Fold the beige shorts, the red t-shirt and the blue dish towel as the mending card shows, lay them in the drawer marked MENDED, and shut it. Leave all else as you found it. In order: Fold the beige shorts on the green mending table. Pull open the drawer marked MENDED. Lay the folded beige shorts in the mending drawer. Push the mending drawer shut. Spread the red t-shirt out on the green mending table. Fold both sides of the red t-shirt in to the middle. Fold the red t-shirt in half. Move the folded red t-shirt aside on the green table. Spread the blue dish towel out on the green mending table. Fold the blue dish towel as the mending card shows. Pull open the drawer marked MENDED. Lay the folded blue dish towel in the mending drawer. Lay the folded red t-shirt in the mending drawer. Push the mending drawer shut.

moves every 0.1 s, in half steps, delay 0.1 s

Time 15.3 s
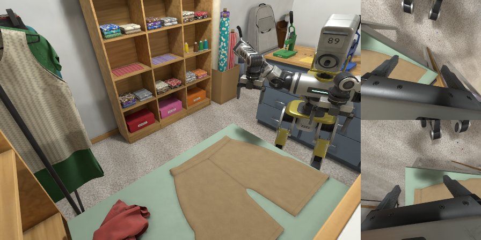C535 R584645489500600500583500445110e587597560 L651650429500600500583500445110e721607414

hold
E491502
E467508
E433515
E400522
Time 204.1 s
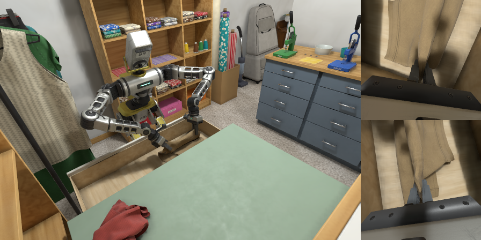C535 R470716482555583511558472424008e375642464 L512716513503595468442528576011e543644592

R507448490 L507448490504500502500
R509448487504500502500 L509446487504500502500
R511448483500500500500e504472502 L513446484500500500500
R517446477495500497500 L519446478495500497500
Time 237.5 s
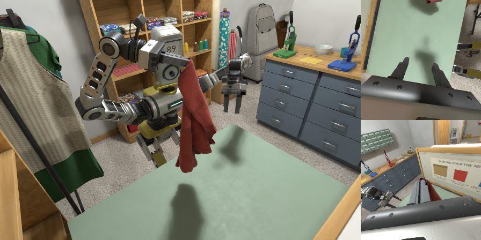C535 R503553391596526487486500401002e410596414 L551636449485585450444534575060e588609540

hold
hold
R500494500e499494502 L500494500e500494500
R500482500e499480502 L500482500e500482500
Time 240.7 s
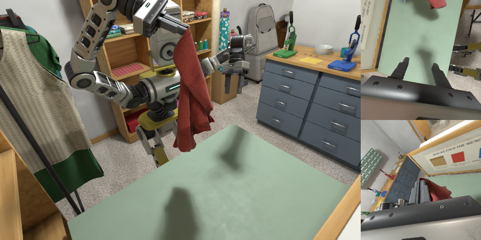C535 R504534395588541476457543421002e410566419 L551611449485585450444534575060e588584540

R502508505525516503500
R501508507525516503500
R501508507525514503500e512494503
R499508506525514503500e514496498
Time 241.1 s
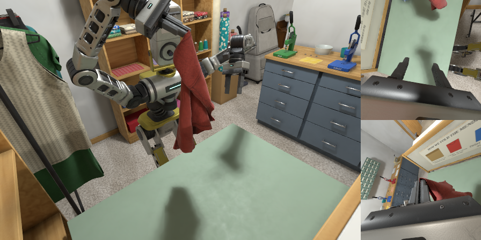C535 R504536396584548474448556435002e412564420 L551611449485585450444534575060e588584540

R500508504525516503500e515494501
R501508507525516503500
R501508507525516503500
R501506507525516503500
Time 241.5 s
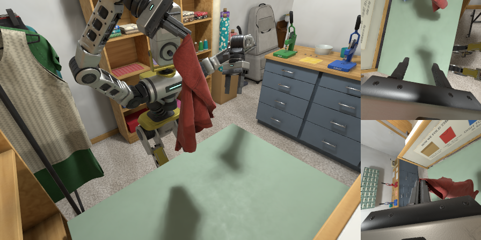C535 R504537397580554474441564451002e414563421 L551611449485585450444534575060e588584540

R501508507523518502500
R501508507521520501500
R499508506520522500500
R501506507521522499500e509498500
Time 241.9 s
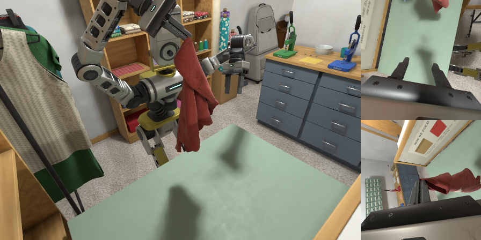C535 R504539399576560473435570471002e416561422 L551611449485585450444534575060e588584540

R501506507521522499500
R502508505520522500500
R501506507520522500500
R501506507521522499500e512494503
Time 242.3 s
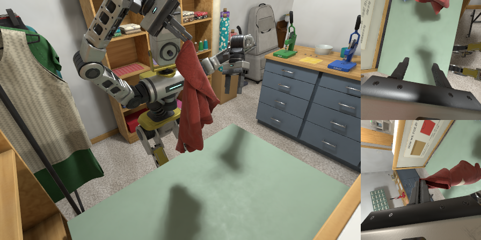C535 R504541400570564470432573495002e418559424 L551611449485585450444534575060e588584540

R501506507521522499500
R502506505521522499500e513496500
R501506507520524500500
R501508507521524501500
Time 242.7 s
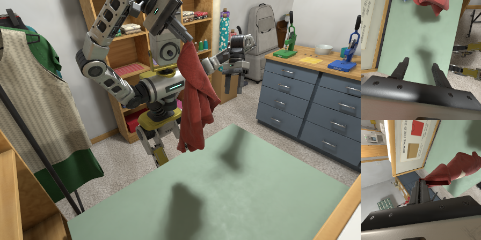C535 R505542401567568468433573515002e420558424 L551611449485585450444534575060e588584540

R501506507521522499500
R501506507521522499500
R501504507521522499500
R501504507520522500500
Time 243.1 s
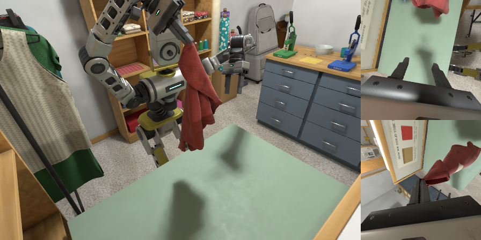C535 R505543403561572468438569537002e422557426 L551611449485585450444534575060e588584540

R501506507520522500500
R501506507521522499500
R501506507522522500500
R501504507520520500500
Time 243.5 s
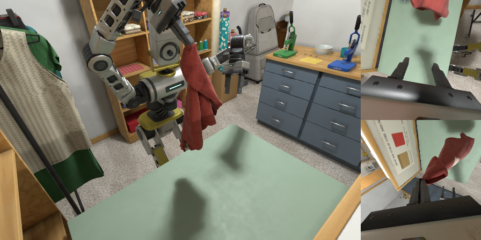C535 R505545404557577470446562557002e425555427 L551611449485585450444534575060e588584540

R503504504511514501500
R502502501504506500500
hold
hold
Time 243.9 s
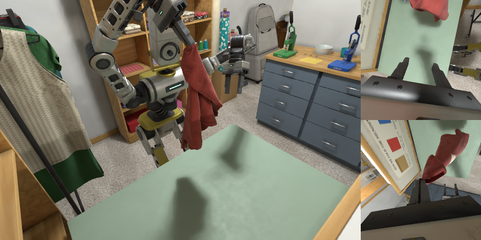C535 R505545405554579471451557566002e427554429 L551611449485585450444534575060e588584540

hold
hold
hold
hold
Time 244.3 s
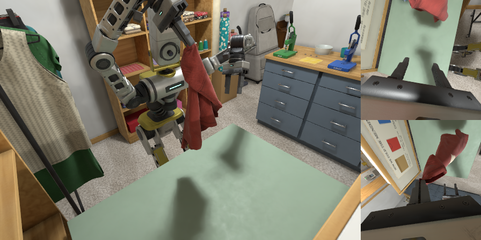C535 R506545405554579471451557565002e427554428 L551611449485585450444534575060e588584540

hold
hold
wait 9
R500500500494488504500 L498500499497498505500
R500500500488478507500 L497502496494498513500
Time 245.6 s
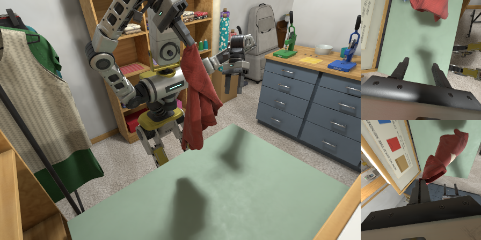C535 R505545405554579472450557565002e427554428 L551611449485585450443534575060e588584540

R501500498487474509500 L497502496492498516500
R501498498487472509500 L498502495493500514500
R501498498484472510500 L497502496493500514500
R501500498484472510500 L497502496493498514497
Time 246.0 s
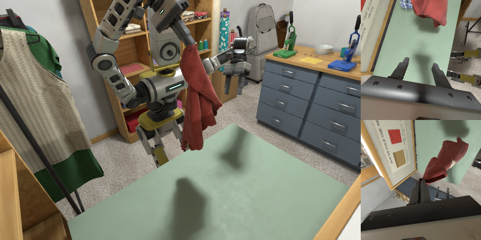C535 R506545405554580474435559547002e428555427 L550611448476580445439532573060e589587542

R502502501486472511500 L497502496493498514500
R500500500487474509500 L495502496493498514500
R501500498487474509500 L497502496493498514500
R501500498486472511500 L497502496492498516500
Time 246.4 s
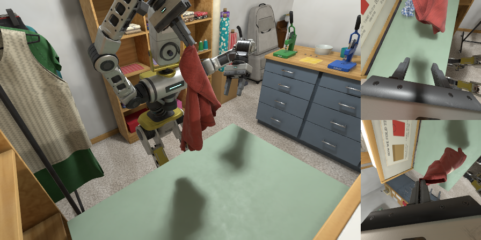C535 R506545405553582477422557524002e431555427 L549612447468574440434528570057e591592545

R503500499484472510500 L498502495492500516500
R502500501485472508500 L498502495493500514500
R500500500487474509500 L495502496493498514500
R499500497486474511500 L495502496493498514497
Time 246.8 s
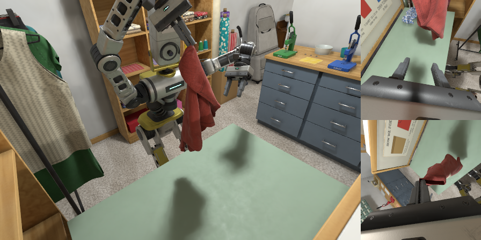C535 R506545405552583478416554503002e432555426 L549612446461567437431525568057e592595546

R501500498484472510500 L497502496493500514500
R503500499485472508500 L497502496493500514500
R501500498487474509500 L497502496493498514500
R500500500486474511500 L497502496493498514500
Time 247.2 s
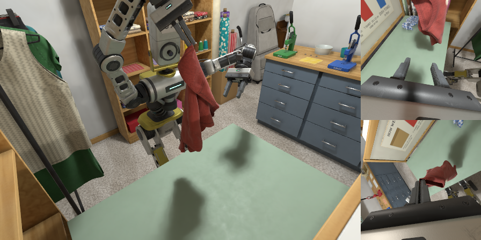C535 R506545404550584479414546480002e435555426 L548613445455559433428520567054e592599548

R500500500486472511500 L497502496493498514500
R500500500484472510500 L495502496493498514500
R501500498485472508500 L495502496492500516500
R501500498487474509500 L497502496492500516500
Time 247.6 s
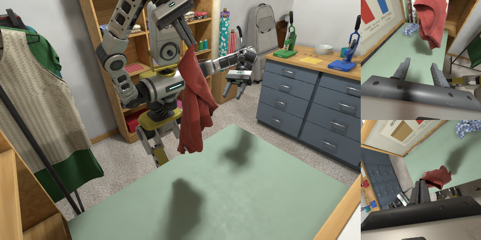C535 R506545404547586480417536458002e437555427 L547613444450551430425516565054e593602550

R503500499486474511500 L498502495493498514500
R503500499486472511500 L496502494493498514500
R501500498487472509500 L495502496493500514500
R501500498485472508500 L497502496493500514500
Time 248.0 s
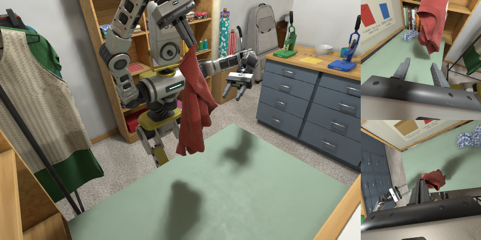C535 R507545404545587481425525439002e440555427 L547614443445541427423510563054e593606552

R500500500484474510500 L497502496493498514500
R500500500486474511500 L497502496493498514497
R500500500486472511500 L497502496493498514500
R501500498485472508500 L495502496493498514500
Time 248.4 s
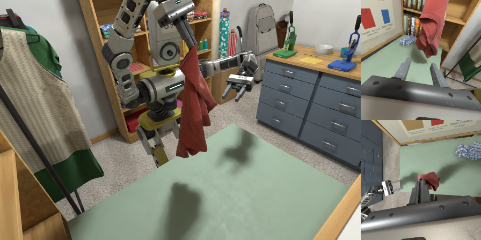C535 R507546404542588480437513423002e442555428 L546614443442531425422505562051e593609553

R501500498485474508500 L495502496491498514500
R501500498487476509500 L497502496493500514500
R502500501492484507500 L499502497496500509500
hold
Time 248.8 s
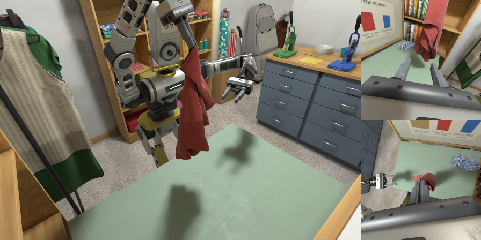C535 R507546403540589479452501412002e444555429 L545615442440521423421500561051e593612554

hold
hold
hold
hold
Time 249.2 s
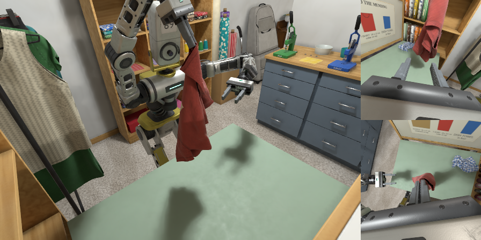C535 R507546403540589479453500412002e445555429 L545615442440521423421500561051e593613554

hold
hold
hold
hold
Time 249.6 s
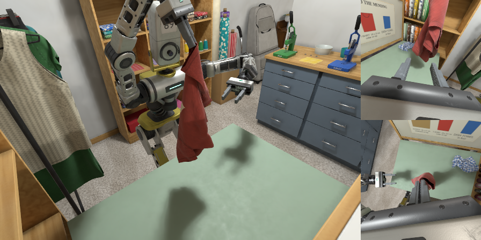C535 R507546403540589479453500412002e444555429 L545615442440521423421500561051e593613554

hold
hold
hold
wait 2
L500502487498508504497
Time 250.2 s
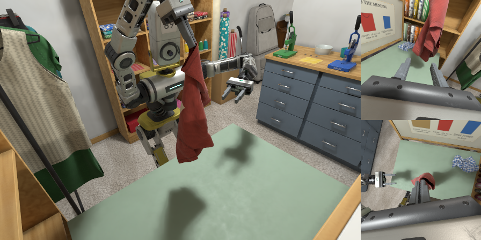C535 R507546403540589479453500412002e444555429 L545615442440521423421500561051e593613554

L498504472497516505496e509506458
L499506464496518505500
L498504466495518502497
L498504468496518505500
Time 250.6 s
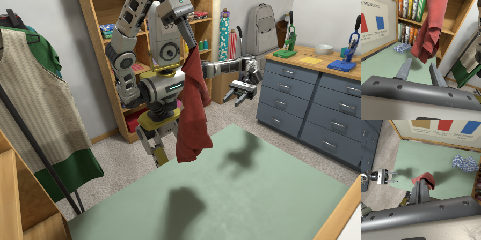C535 R507546403540589479453500412002e445555429 L545616436432517429428500569044e595614547

R500500500 L498504466496518505500
L498504466496518505500
L498504466496518503497
L498506466496518503500
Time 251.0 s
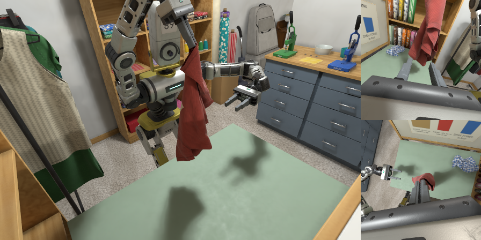C535 R507546403540589479453500412002e445555429 L545616429422513439438500579041e596618535

L498504468496518503500
L498502481498512504500
L499500493
hold
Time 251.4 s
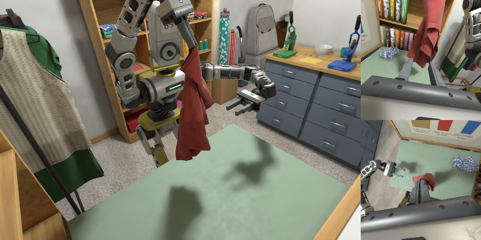C535 R507546403540589479453500412002e445555429 L544617423416510447447500585041e595621524

hold
hold
hold
hold
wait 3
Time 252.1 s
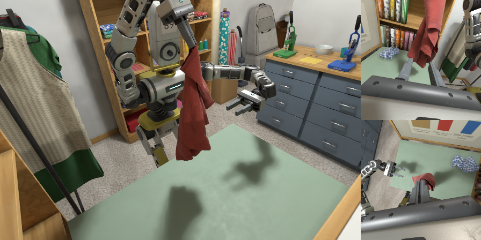C535 R507546403540589479453500412002e445555429 L544617423416510447447500585041e595621524

hold
hold
hold
hold
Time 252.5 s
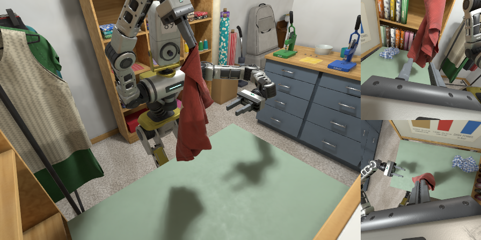C535 R507546403540589479453500412002e445555429 L544617423416510447447500585041e595621524

hold
hold
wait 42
L469518523499492502497
L437536545499486502500
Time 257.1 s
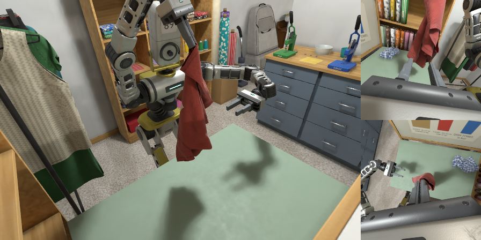C535 R507546403540589479453500412002e445555429 L542618425417510445445500584038e595622526

L424542553497482501500
L428538541496482503496
L434532528498484504500
L439528516499484502500
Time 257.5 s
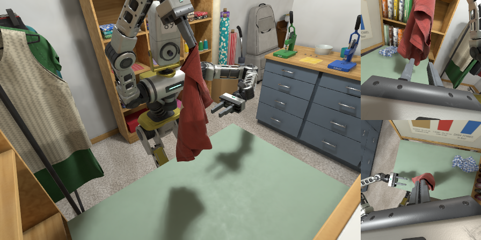C535 R507546403540589479453500412002e445555429 L528626433424508436436500577034e595625535

L445524503499486502500
L447520495496490503500
L446516488496492503500
L447516481499490502500
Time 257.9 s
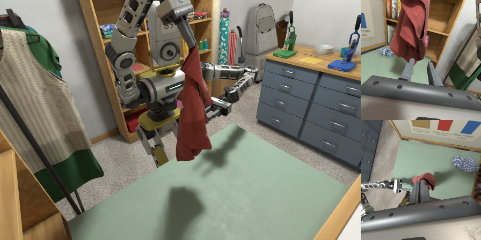C535 R507546403540589479453500412002e445555429 L516631434430505429429500570034e595626534

L448512475499490502500
L450508474499492502500
L469506481499494502500
L490502493
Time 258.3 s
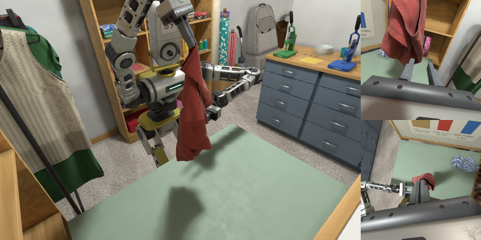C535 R507546403540589479453500412002e445555429 L505633429434503425425500566034e594624521

hold
hold
hold
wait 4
L497500496
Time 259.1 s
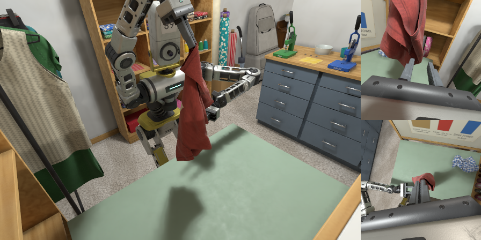C535 R507546403540589479453500412002e445555429 L505633428435503424424500565034e594623519

L481500475e490500464
L464498454e482496436
L460498450e477496432
L465498457
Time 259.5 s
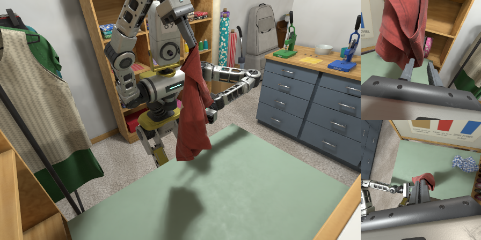C535 R507546403540589479453500412002e444555429 L499633421435503424424500565034e590623508

L472498465
L476500471500500500492
L483500479
L489500486500500500474
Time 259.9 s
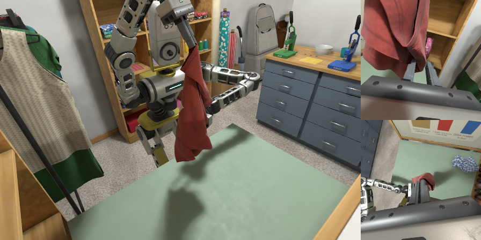C535 R507546403540589479453500412002e444555429 L494632415435503424424500565026e587622501

L493500492
L495500496
hold
hold
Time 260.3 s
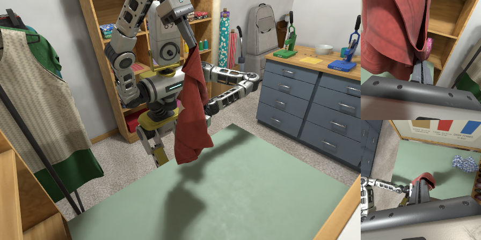C535 R507546403540589479453500412002e444555429 L493632413435503424424500565002e586622498

L500500500
hold
hold
hold
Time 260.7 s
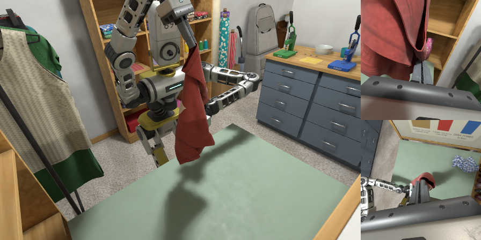C535 R507546403540589479453500412002e444555429 L493632413435503424424500565002e586622498

hold
hold
hold
R484498492496494498500 L522494510502502492500
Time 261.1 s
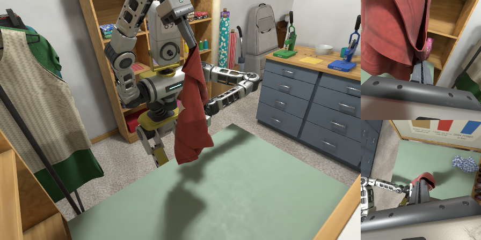C535 R507546403540589479453500412002e444555429 L493632413435503424424500565002e586622498

R466496484493488497500 L545486521506504483500
R458494480492486494500 L555480524508504479500
R462496482492486494500 L553480523507504481500
R467498480493488497500 L553478523507506481500
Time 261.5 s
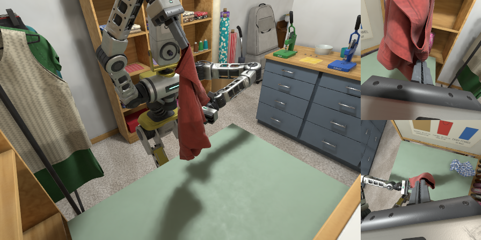C535 R500545400545587478460497408002e438556426 L502629417434513426426506567002e589611505

R467498480493488497500 L551476522507506481500
R468498483493488497500 L550472521505504480500
R470500484494486495500e464510492 L548472520505504480500
R475500484492486494500 L548470520507504481500
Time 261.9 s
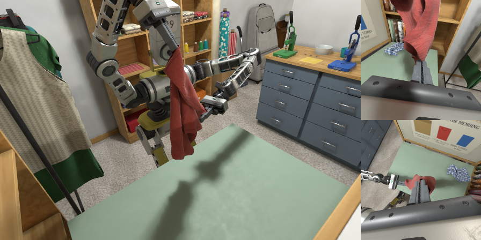C535 R494545396549584478468493405002e430558422 L513624422434526429430513570002e590596517

R477500483492488494500 L546468520507504481500
R479500483493488497500 L542466520506504478500
R480502482493488497500 L542464518504502478500
R482506482494486495500 L542460518504500478500
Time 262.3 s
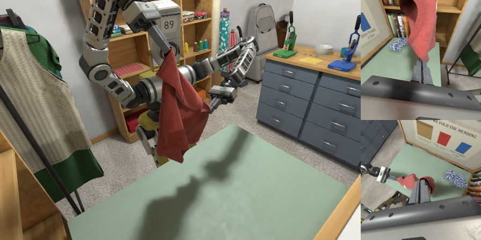C535 R489545392554581478477489403002e424561420 L522617426437538433435520573002e587584527

R482508482495486496500 L541456517504498478500
R483510481495488496500 L538452518504498478500
R486512482494488495500 L538450518503500479500
R488512483494488495500 L536448517503500479500
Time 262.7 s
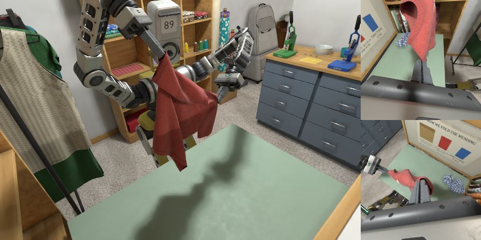C535 R485547388560578480487485402002e418566416 L532606431445551433438529573002e581573537

R489514486494488495500 L535448514504500478500
R494514490494486495500 L532448513504498478500e488486512
R496514494494486495500 L530448512504498478500e493492506
R500516496494488495500 L531448510501496479500e493492506
